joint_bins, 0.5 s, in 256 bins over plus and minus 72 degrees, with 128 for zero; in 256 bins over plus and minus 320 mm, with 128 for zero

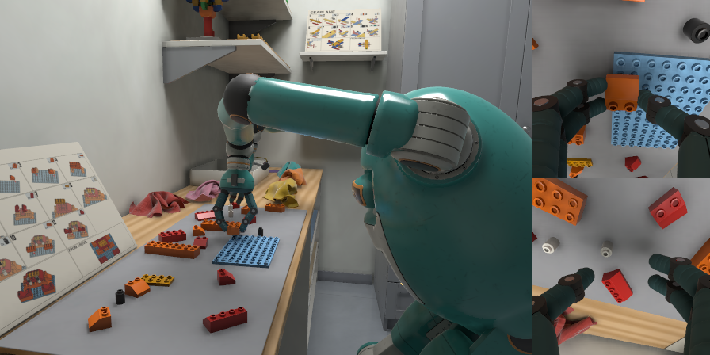R joints 95 85 -63 116 83 -78 -55, 526 -275 85, 25 2 -97, -34 94 -7, 53, tips 0 -36 145, 12 35 147, -12 35 147. L joints 131 20 -98 77 -75 85 -99, 478 -61 52, 1 25 -97, -100 0 -1, 27, tips 0 23 145, 12 -21 147, -12 -21 147. Torso joints 364. Base. Camera 259 883 338, 14 -98 -16, -99 -14 1

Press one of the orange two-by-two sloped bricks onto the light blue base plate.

128 128 128 128 128 128 128 108 128 128 128 128 128 128 128 128 128 128 129 128 130 128 127 127 25 128 130 128 128 127 128 128 127 128 128 128 128 128
